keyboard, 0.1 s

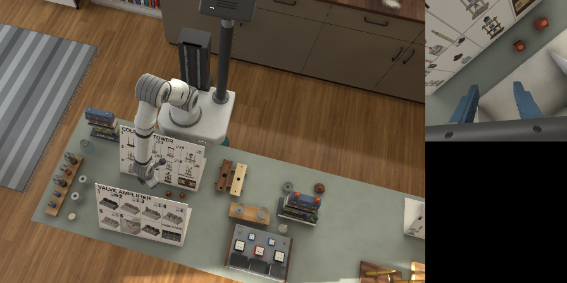R -250 1546 465, 1 100 2, 65 1 -76, 48. Base. Camera 2474, 2 92 40, 100 -3 0

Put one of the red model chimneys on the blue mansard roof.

> d25 f8 s4 q3
